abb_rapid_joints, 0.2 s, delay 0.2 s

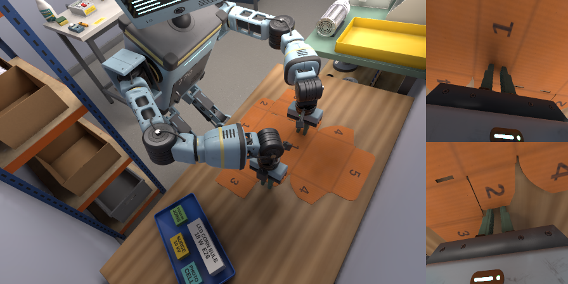R joints 122 32 -98 73 86 -85 -48, 625 -246 13, 0 -11 -99, 100 0 0, 16. L joints 120 3 -95 54 90 -84 -39, 625 20 15, 0 0 -100, -100 1 0, 16. Torso joints 308. Base. Camera 828 -565 776, -50 38 -78, 77 60 -20
T_ROB_R: MoveAbsJ [121.6,31.6,-98.3,73.1,86.5,-85.0,-47.8], vmax, fine, tool0;
T_ROB_R: g_MoveTo 15.7;
T_ROB_L: MoveAbsJ [119.5,3.1,-94.8,54.4,89.9,-83.7,-39.1], vmax, fine, tool0;
T_ROB_L: g_MoveTo 15.6;
Set_torso [308.1];
Set_base [0.0,0.0,0.0];

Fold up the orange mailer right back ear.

T_ROB_R: MoveAbsJ [122.3,31.3,-97.5,73.2,87.3,-85.7,-47.8], vmax, fine, tool0;
T_ROB_R: g_MoveTo 15.8;
T_ROB_L: MoveAbsJ [118.8,3.0,-95.1,53.8,89.7,-83.0,-39.5], vmax, fine, tool0;
T_ROB_L: g_MoveTo 15.5;
Set_base [0.0,0.1,0.0];
